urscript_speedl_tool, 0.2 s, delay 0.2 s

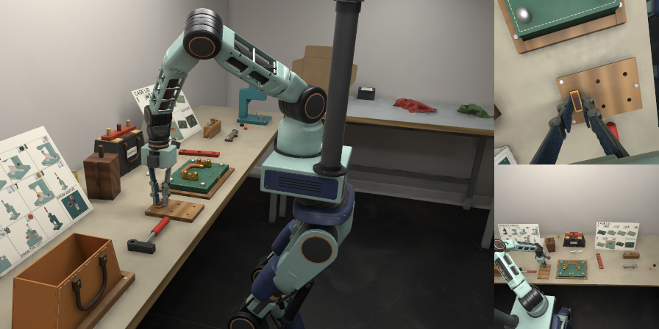R -258 602 1256, 0 100 0, 96 0 -26, 19. Base. Camera 638, 1 35 94, 100 -4 0

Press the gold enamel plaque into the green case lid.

speedl(in_tool([0.027, 0.007, -0.164, 0.00, 0.00, 0.00]), a=5)
rq_move(255)
set_base([0.000, 0.000, 0.00])
